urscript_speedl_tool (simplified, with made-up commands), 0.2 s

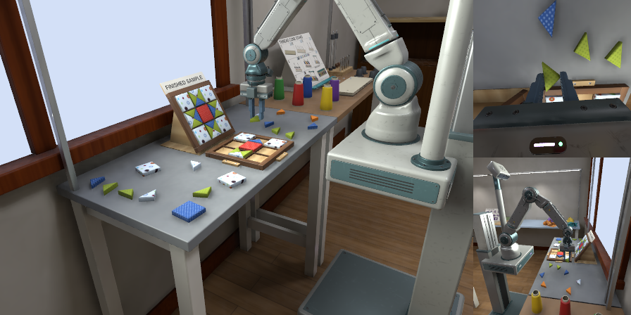R 59 391 1233, 0 100 0, 86 0 -52, 27. Base. Camera 1300, -2 41 91, 100 4 0

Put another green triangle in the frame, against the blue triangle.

speedl(in_tool([-0.229, 0.116, 0.006, -0.01, -0.01, 0.07]), a=5)
rq_move(255)
set_base([0.000, 0.000, 0.00])
